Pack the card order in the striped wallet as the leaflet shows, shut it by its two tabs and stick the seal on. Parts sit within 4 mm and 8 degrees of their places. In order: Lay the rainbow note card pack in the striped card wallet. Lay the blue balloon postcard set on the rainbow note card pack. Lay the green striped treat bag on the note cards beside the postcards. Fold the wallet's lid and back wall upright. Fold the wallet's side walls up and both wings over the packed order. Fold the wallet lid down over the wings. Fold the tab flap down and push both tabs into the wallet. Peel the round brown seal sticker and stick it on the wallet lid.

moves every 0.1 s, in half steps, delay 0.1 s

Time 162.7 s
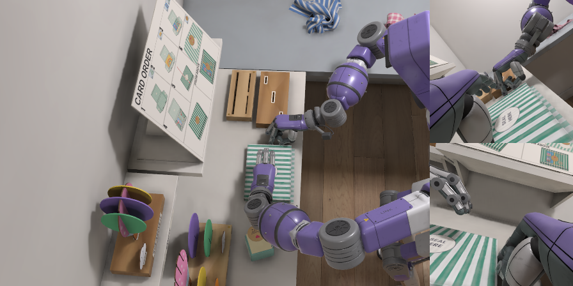C557 R506896495447581474416454528000t521544580i517550625m506544574r490540566e594855563 L502889460505589546490546412096t514531611i521378614m504377615r487377611e540819375

R501500510 L499502490t500499501
R502500514i500498499 L497498488
R500496516 L498496486t501500500
R499486512501500496500 L499494490
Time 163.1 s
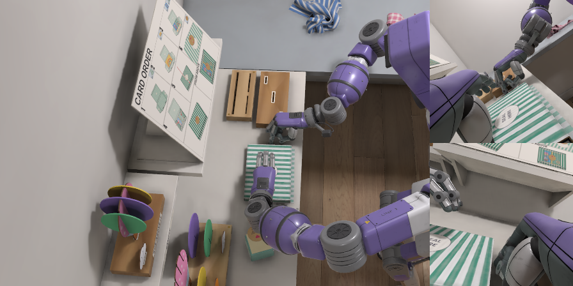C557 R506895497447581474416454528000t521544580i517548624m506544574r490540566e595854564 L501888458505588547491547412096t514529612i521378614m504377615r487377611e540820374

R499474506503496494500 L500494496498500500500
R499462506505488491500 L500490498496500500500
R501456506507482489500 L500486498496500500500
R504466501507474495500 L500480496494500501500
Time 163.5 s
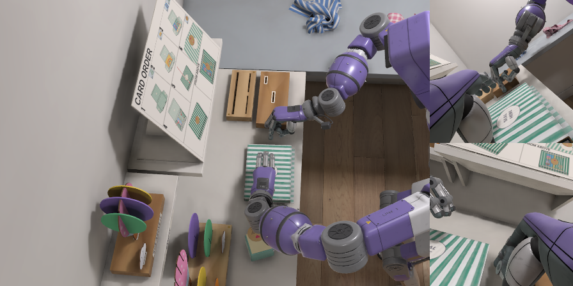C557 R506889499453584473412458522000t521544580i517548624m506544574r490540566e595850566 L501887457505589545490546411096t515529613i521378614m504377615r487377611e541818373

R506482497506468503500e510464519 L499478494492500501500
R504488498507464507500 L499474494490500501500
R502490498507464505500 L499476492488500501500e502474498
R504490498507466505500 L497476488486502502500e504474498
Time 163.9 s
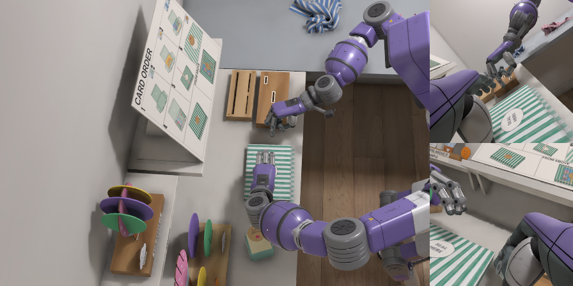C557 R507885498459585466411455495000t521544580i517548624m506544574r490540566e597840571 L501881455504592538490539408096t515529613i521378614m504377615r487377611e541811373

R503490496507466505500 L496480484486500500500e504474498
R503492496507466505500e500482504 L498480482486500500500e504472500
R503492496507464505500e493466505 L498482482484500502500e508472501
R503488496507464507500e482450504 L498482482484500502500e506470499
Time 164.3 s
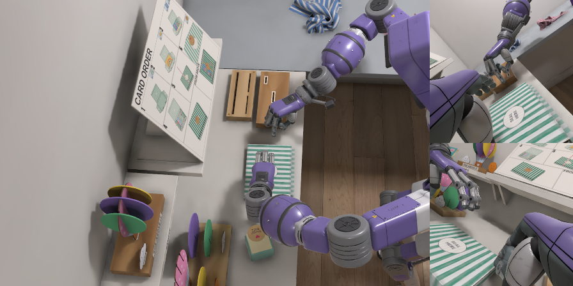C557 R508883497464585462416453473000t521544580i517548624m506544574r490540566e598836572 L500878451504595530490530405096t515529613i521378614m504377615r487377611e542807372

R504488498507466507500 L498482482484500502500e504474501
R503492496507466505500 L498482482486502502500
R501490496509466505500 L496480482486500502500
R501488496509466505500 L496482482484500502500e503476506
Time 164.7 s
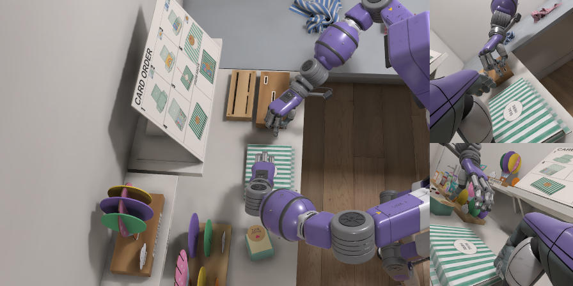C557 R509880496471586458431451447000t521544580i517548624m506544574r490540566e591821572 L500873447502598517489518402096t515529613i521378614m504377615r487377611e544799373

R503490496509464505500 L498482482484500502500e502480504
R503490496507464505500 L498482482486500502500e504478503
R503490496507466505500 L496486484488500501500e504482503
R503490496509466505500 L499488488490500501500e502486504
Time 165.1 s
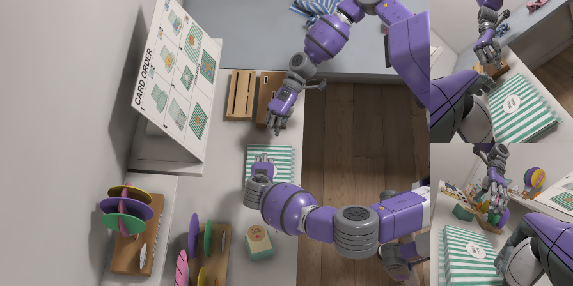C557 R510878495478587456447451431000t521544580i517548624m506544574r490540566e586813569 L499870443501600508489508401096t515529613i521378614m504377615r487377611e545795373

R503490496509466505500e473482481 L499488490490500501500e502490502
R503492496507468505500e478496487 L499490492492500501500e502494500
R503494496506472503500e482502488 L499494494494500501500e501502496
R501494496504480501500 L500496496
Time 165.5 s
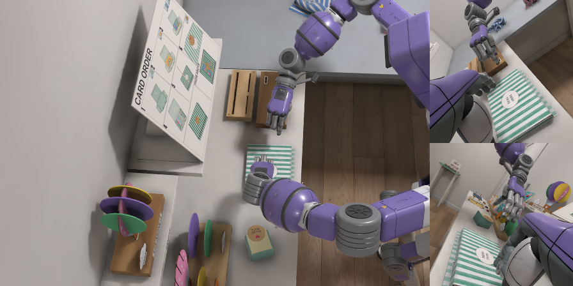C557 R511876494485589456468454417000t521544580i517548624m506544574r490540566e581810566 L499868441500600501489501401096t515529613i521378614m504377615r487377611e545793373

R500496498502488502500 L500498498498500498500
hold
hold
R500500500500500500500
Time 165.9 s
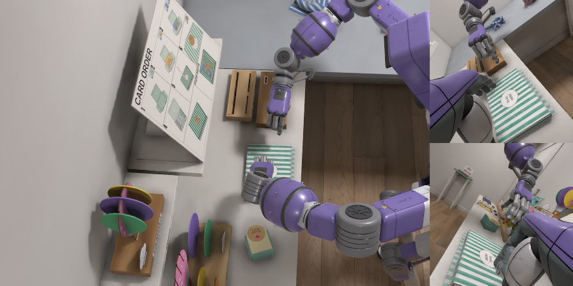C557 R511876494487589457475455414000t521544580i517548624m506544574r490540566e579810564 L499867440500600500489500401096t515529613i521378614m504377615r487377611e545793373

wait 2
Lt500498502i499502502m500507502r500501501
Lt501494505i497507506m500537502r499519504
Lt500489508i495513509m501567484r500563495
Lt497486508i496514508m502565465r502576470
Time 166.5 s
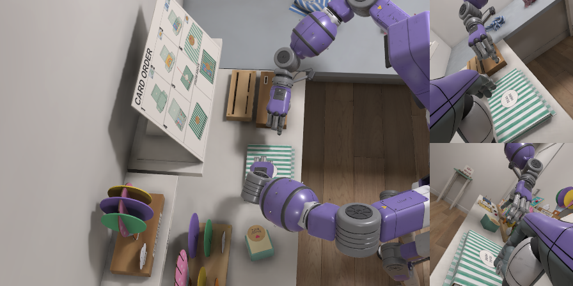C557 R511876494487589457475455414000t521544580i517548624m506544574r490540566e579810564 L499867440500600500489500401096t516525616i519382617m504402618r487390615e545793373

Lt500489506i497510505m502540460r503556453
Lm501514475r503522461
hold
Lm500501496r501501494
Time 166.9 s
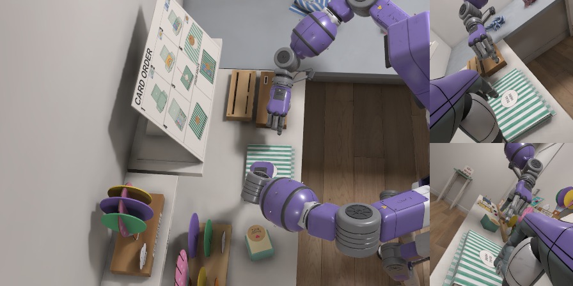C557 R511876494487589457475455414000t521544580i517548624m506544574r490540566e579810564 L499867440500600500489500401072t515513623i515395624m506456577r490459570e545793373

Lt500494502i500503501
L500500496496498500500t500489502i500508501e500502498
L497500492492496501500t500485501i500512501e500502498
L495498489486492500500t500489500i500510500e499496504
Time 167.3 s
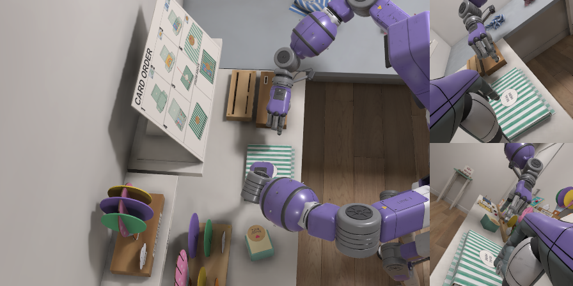C557 R511876494487589457475455414000t521544580i517548624m506544574r490540566e579809564 L498867440500600498490498401061t515505624i515403626m506456574r490460567e545793373

L492498483478490499500e497490512
L489498479471488497500i500507499e496486521
L489500477469486498500t500499498i500510500e495482527
L487500475468484498500t500493500i500511500e493488527
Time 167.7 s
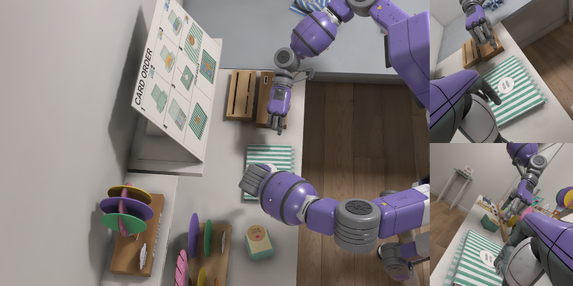C557 R511876494487589457475455414000t521544580i517548624m506544574r490540566e578810564 L497867435502598481498481402046t516496625i515413626m506456574r490460567e545792375

L487500475468484498500t500488500i500511500e493492527
L487500475468484498500t500489500i500512500e492494529
L489498477469486498500t500490500i500505500e492496529
L489500475469486498500t500491500i500506500e490502529
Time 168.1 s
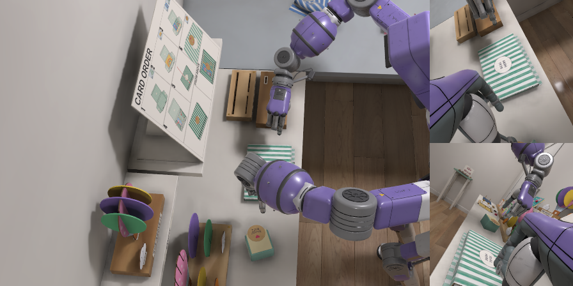C557 R511876494487589457475455414000t521544580i517548624m506544574r490540566e579809564 L494867429507591459509459409027t516485625i515428626m506457574r490460567e543790381

L487504475468486498500t500498500i500502500e490508529
L487510479472486499500t500494499i501512498m500500499r500500498e487516526
L492522483478490499500t500499500i500502500m500500501r500500499e486524520
L494536487486494500500t500496499i500503499m500500501e487528512
